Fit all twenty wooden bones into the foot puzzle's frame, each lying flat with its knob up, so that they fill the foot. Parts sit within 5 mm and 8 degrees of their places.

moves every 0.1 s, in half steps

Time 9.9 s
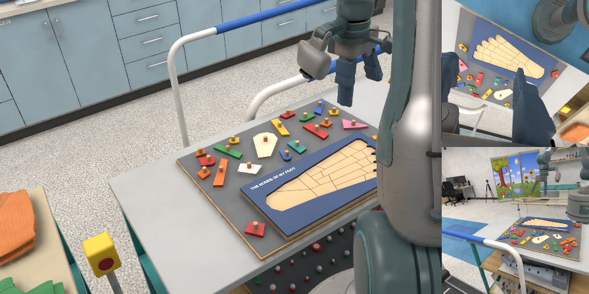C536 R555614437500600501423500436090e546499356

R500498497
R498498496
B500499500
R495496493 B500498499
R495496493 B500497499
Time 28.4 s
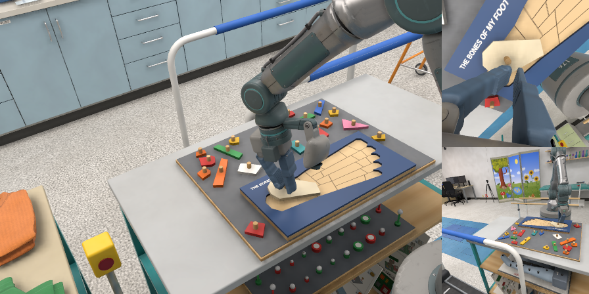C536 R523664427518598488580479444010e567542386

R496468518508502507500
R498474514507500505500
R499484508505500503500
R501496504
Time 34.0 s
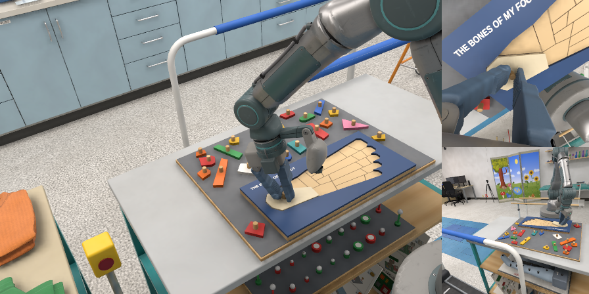C536 R522669425523597493591476468011e563544386

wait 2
R501500497500500500506
R501498497
R503496497
R504490498
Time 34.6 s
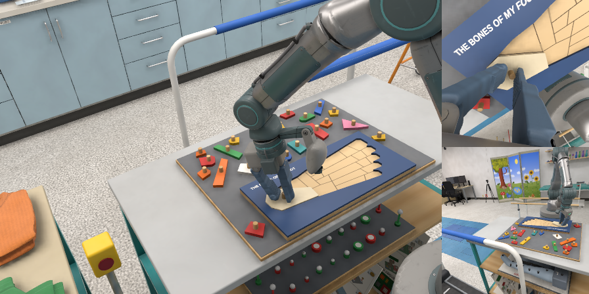C536 R521669425523597493591476468017e562544386

R504476498
R505462502
R512460512500504500500
R525464526500508500500
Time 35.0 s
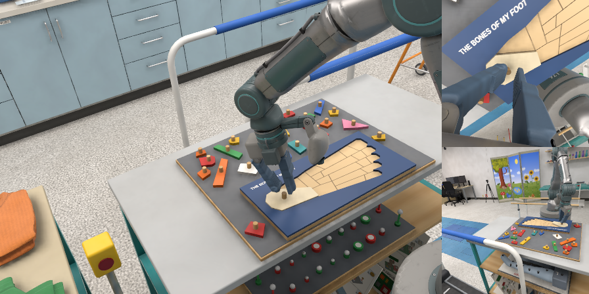C536 R523663427523597493591476466017e566542384

R542478549500516500500
R557488571500522500500
R572496589500528500500
R579498600500532500500
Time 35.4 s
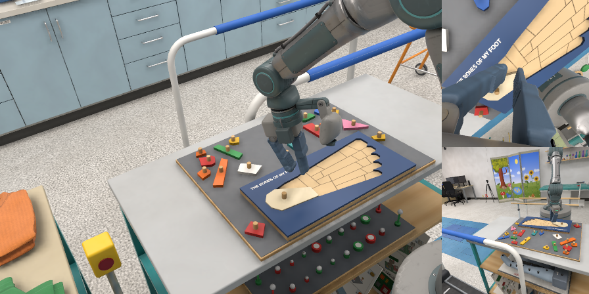C536 R534661441521597489585476452017e570542390

R586498604500534500500
R585498606501534502500
R585498606503534500500
R584498607501534499500
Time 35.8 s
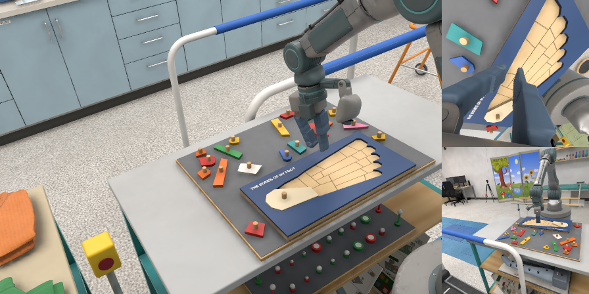C536 R551660463517597484571477434017e576545401

R583500607501534499500
R584500608501532498500
R584500607503532500500
R582498604503532499500
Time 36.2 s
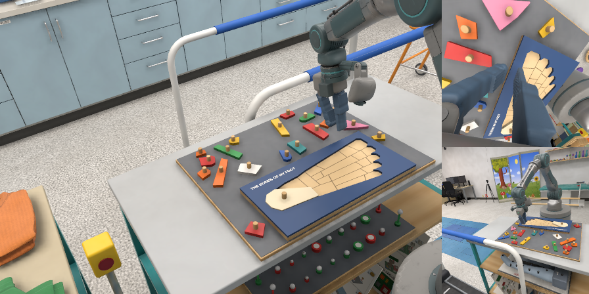C536 R566661482513597480556476421017e582552415

R571498592503530499500
R557500576503524499500
R538508551503516499500
R523514529503510499500
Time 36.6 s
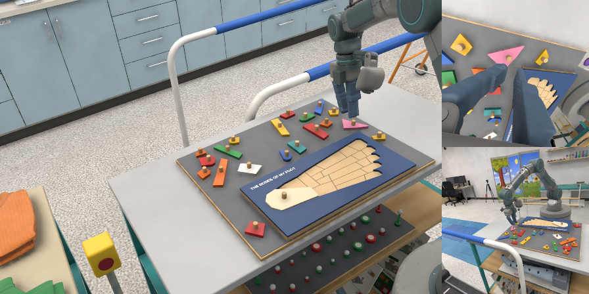C536 R578662498509597479541477412017e588560426

R508512512
R503506503
R501500498
hold
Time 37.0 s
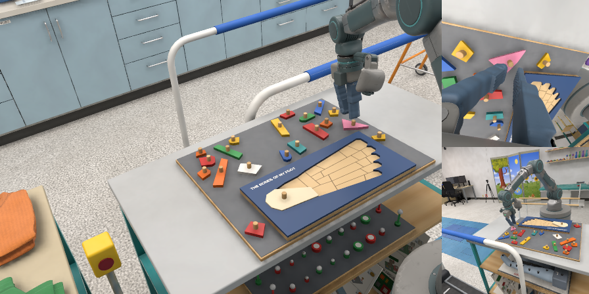C536 R579663499509597479540477411017e588562428

R499498497500500500500
hold
hold
R508506501
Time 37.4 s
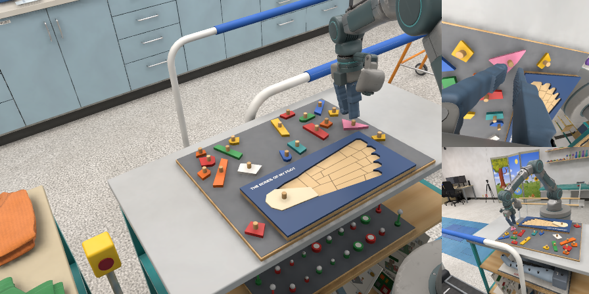C536 R579663500509597479540477411017e588562428

R516516504
R516526504
R508528501
R501526498
